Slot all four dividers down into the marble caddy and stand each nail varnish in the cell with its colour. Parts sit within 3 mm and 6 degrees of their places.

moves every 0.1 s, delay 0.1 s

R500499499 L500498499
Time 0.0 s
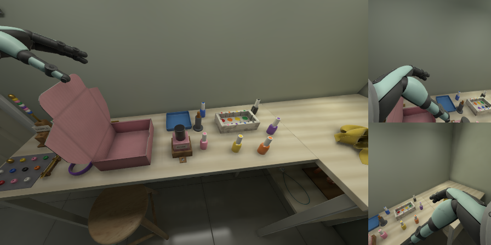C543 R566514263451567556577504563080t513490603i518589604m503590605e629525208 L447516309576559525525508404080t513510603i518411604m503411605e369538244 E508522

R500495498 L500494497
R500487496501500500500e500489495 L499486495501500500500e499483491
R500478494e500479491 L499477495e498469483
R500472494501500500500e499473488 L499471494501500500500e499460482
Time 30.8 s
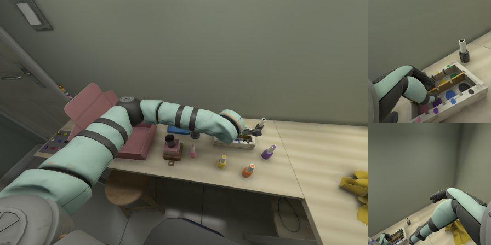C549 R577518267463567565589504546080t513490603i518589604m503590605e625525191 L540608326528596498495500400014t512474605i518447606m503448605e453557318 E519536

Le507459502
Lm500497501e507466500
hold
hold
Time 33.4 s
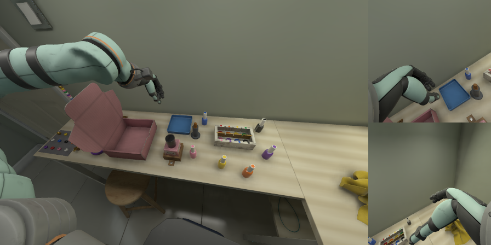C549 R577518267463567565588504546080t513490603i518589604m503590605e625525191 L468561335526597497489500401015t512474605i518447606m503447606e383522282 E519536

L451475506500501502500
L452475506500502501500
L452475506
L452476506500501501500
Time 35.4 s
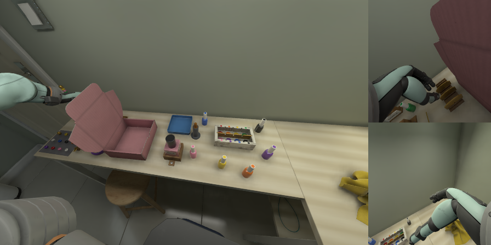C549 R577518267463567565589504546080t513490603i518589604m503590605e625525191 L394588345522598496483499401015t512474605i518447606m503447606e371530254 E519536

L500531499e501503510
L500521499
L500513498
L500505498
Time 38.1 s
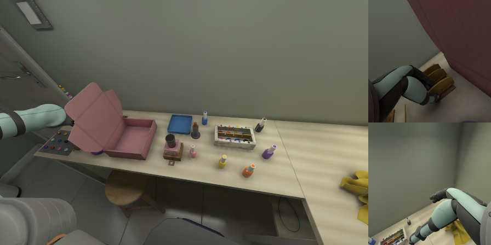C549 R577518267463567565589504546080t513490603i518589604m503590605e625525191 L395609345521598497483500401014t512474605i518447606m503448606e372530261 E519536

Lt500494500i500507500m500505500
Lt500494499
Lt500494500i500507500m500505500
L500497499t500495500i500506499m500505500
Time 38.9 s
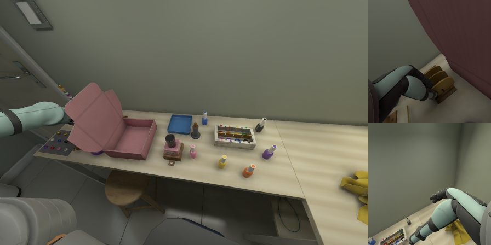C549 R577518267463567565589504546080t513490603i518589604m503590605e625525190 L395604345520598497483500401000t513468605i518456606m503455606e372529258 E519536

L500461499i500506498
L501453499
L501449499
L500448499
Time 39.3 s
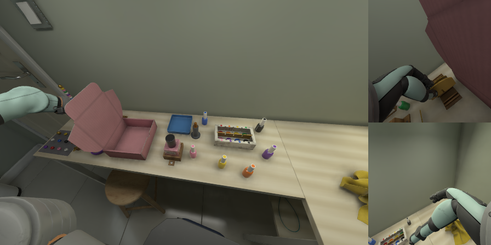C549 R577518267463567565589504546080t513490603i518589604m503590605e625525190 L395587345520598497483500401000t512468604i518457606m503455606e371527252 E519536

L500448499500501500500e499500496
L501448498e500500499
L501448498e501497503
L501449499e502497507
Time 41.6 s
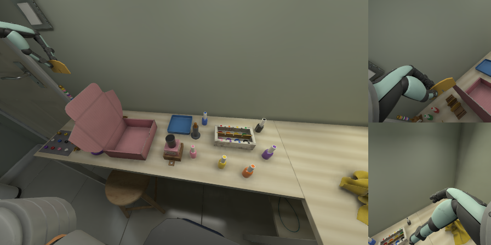C549 R577518267463567565589504546080t513490603i518589604m503590605e625525191 L400530340520598496478500402000t513468604i519457606m504455605e373524258 E519536

L531492476500509500500
L540493471500512500500e499503496
L545497469500514499500e499503498
L547502470500515499500e499503498
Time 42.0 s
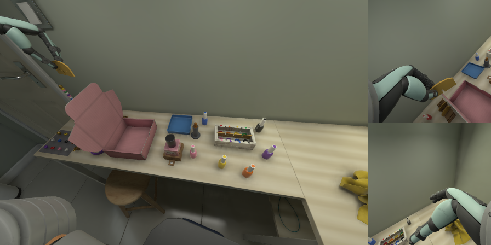C549 R577518267463567565589504546080t513490603i518589604m503590605e625525191 L417528328519598493461501408000t513468604i519457606m504455605e373524255 E519536

L547509473500514499500e499502500
L547514475499514499500
L547516477499515500500
L548518479500515500500
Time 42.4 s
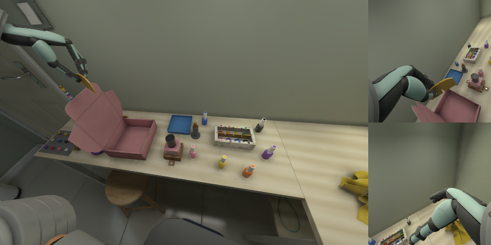C549 R577518267463567565589504546080t513490603i518589604m503590605e625525191 L438534318516598488442500418000t513468604i519457606m504455605e373525256 E519536

L549519482500515499500
L550520484499515499500t502492498
L550520486500515499500
L550520489500515499500
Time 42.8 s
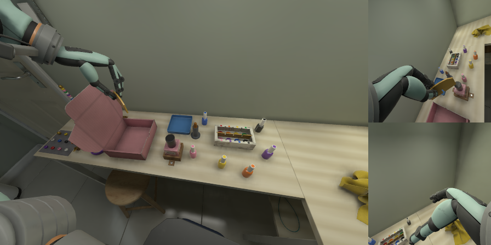C549 R577518267463567565589504546080t513490603i518589604m503590605e625525191 L459544311513598485426500433000t513468605i519457606m504455605e376522266 E519536

L551519491500515499500
L552519493500514499500
L552520496500514499500e532496548
L552520499500515499500e538498548
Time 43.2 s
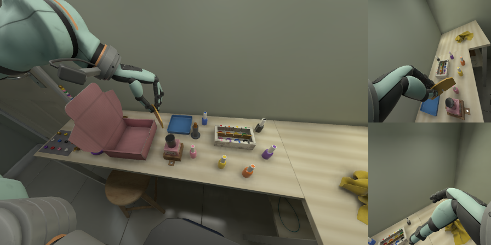C549 R577518267463567565589504546080t513490603i518589604m503590605e625525190 L482553308510598482413499451000t513468605i519457606m504455605e387520286 E519536

L552520501500515499500
L552520504500514499500
L551519506501514499500
L551519508501514499500
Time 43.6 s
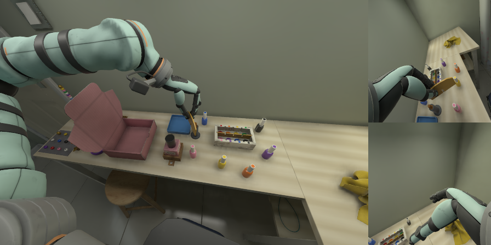C549 R577518267463567565589504546080t513490603i518589604m503590605e625525190 L501561309506598480405499469000t513468605i519457606m504455605e401521301 E519536

L551519510501514499500
L551520512501514499500
L550519515501513499500e556521520
L549519517500513499500e555521514
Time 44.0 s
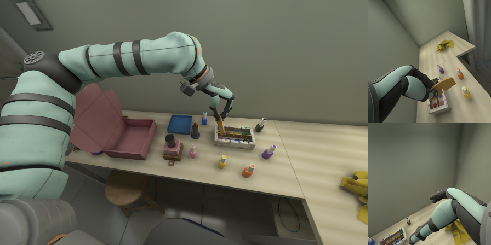C549 R577518267463567565589504546080t513490603i518589604m503590605e625525190 L524570315501598479400499490000t513468605i519457606m504455605e424528314 E519536

L547521518501513499500
L545524518501512499500
L540529517501510499500
L533533516501508499500
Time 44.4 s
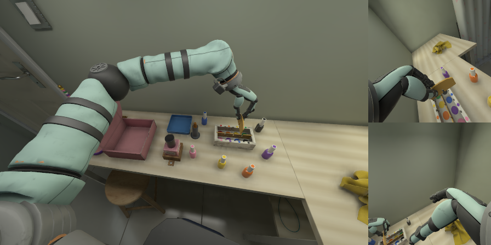C549 R577518266463567565589504546080t513490603i518589604m503590605e624525190 L546582323497598479401499511000t513468605i519457606m504455605e453541319 E519536

L521533511501505499500
L510531505501503499500
L503523501
L500514500
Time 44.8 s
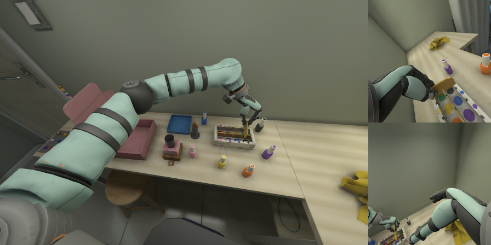C549 R577518266463567565589504546080t513490603i518589604m503590605e624525190 L552595327496598479402500517000t513468605i519457606m504455605e462551317 E519536

L499507500
hold
hold
hold
hold
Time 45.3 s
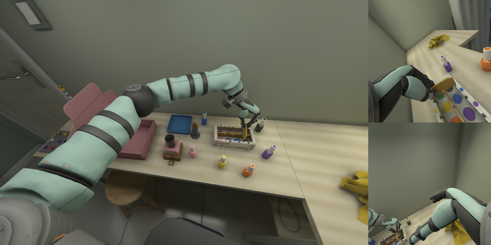C549 R577518266463567565588504546080t513490603i518589604m503590605e624525190 L552597327497598480401500517000t513468605i519457606m504455605e463552317 E519536

hold
L498498499
L497498499
hold
L498498500
hold
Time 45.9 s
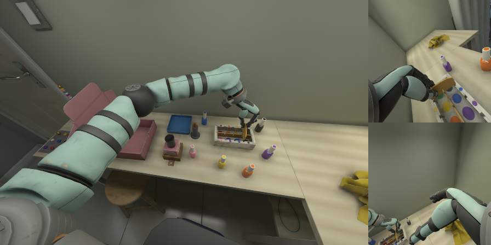C549 R577518266463567565589504546080t513490603i518589604m503590605e624525190 L552597327497598480401500517000t513468605i519457606m504455605e462552317 E519536

hold
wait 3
L498500500499498498500
L498502500498496496500
L497502501498496496500
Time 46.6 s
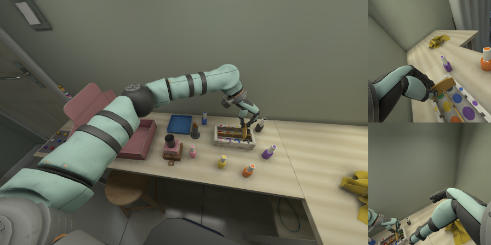C549 R577518266463567565588504546080t513490603i518589604m503590605e624525190 L552597327499598478401502515000t513468605i519457606m504455605e460553317 E519536

L497502501498497497500
L498502500499499498500
L499501499
L499501499
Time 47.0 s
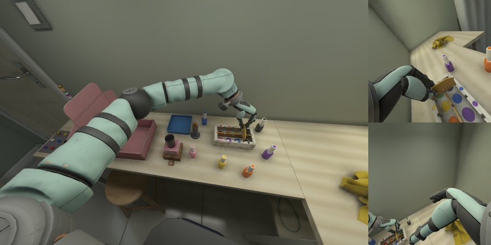C549 R577518266463567565589504546080t513490603i518589604m503590605e625525190 L551599328504597476401506512000t513468605i519457606m504455605e459555317 E519536

L499501499
L499501498
hold
L499500500
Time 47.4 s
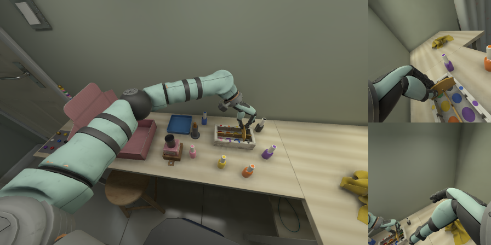C549 R577518266463567565588504546080t513490603i518589604m503590605e624525190 L552600327503597476401506512000t513468605i519457606m504455605e459556317 E519536

hold
L498500500
L498501499
Lt501492497m500502499
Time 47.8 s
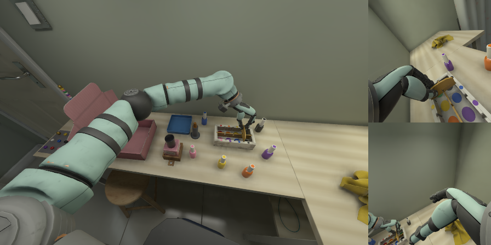C549 R577518266463567565589504546080t513490603i518589604m503590605e624525190 L552601328503597476401506512000t513468605i519457606m504455605e459556317 E519536

hold
hold
hold
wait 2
L499504499e502501499
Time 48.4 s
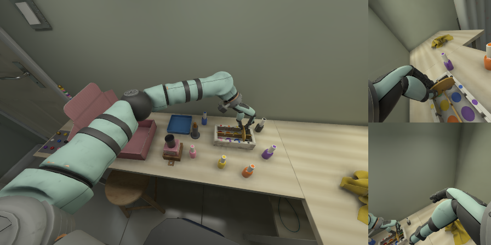C549 R577518266463567565589504546080t513490603i518589604m503590605e624525190 L552601328503597476401506512000t513468604i519457606m504455605e459556317 E519536

L499510499
L499510499
L498509499
L499504499
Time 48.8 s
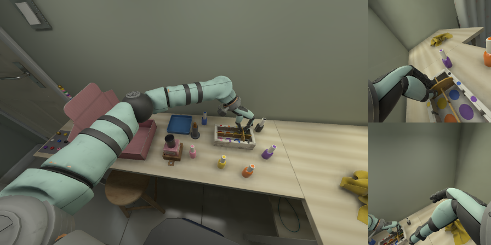C549 R577518267463567565589504546080t513490603i518589604m503590605e624525190 L552606328503597476401506512000t513467604i519456606m504455605e459559317 E519536

L499500499
hold
hold
Lt500494499i499504499m500501500
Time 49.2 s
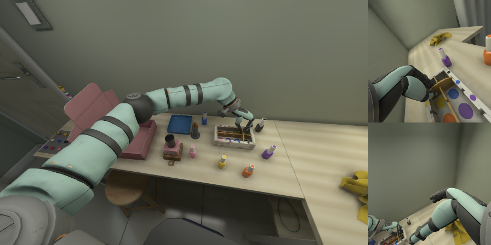C549 R577518267463567565589504546080t513490603i518589604m503590605e625525190 L552606328503597476401506512000t513468604i519456606m504455605e460559317 E519536

Lt500498500i500501500
Lt500501500i500499500m500499500
Lm500499500
Lt500502500i500495501m500498500
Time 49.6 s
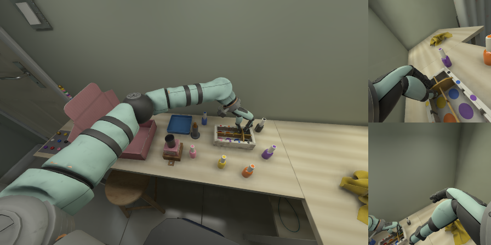C549 R577518267463567565589504546080t513490603i518589604m503590605e625525190 L552606328503597476401506512001t513469605i519456606m504455605e460559317 E519536

Lt500502500i500496500m500497500
Lt500505499i501491500m500493500
Lt500505500i500491500m500492500
Lt500503500i500491500m500493500
Li499497499m500495500
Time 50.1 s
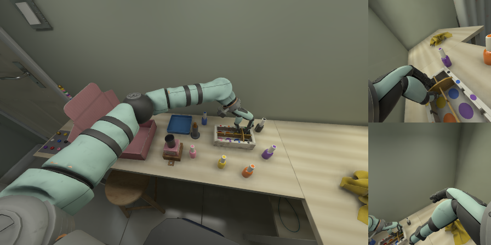C549 R577518267463567565589504546080t513490603i518589604m503590605e624525190 L552606328503597476401506512013t513474605i519449606m504448605e459559317 E519536

Lm499497500
Lm499500500
hold
Lm500501500
